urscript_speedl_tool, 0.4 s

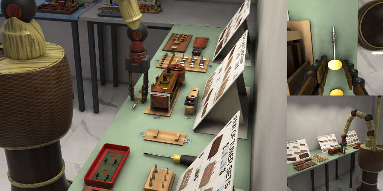R -25 758 1424, 0 100 0, -97 0 25, 36. Camera 779, 0 47 88, 100 0 0

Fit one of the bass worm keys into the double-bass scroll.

speedl(in_tool([-0.001, -0.002, -0.044, 0.00, 0.00, 0.00]), a=5)
rq_move(196)
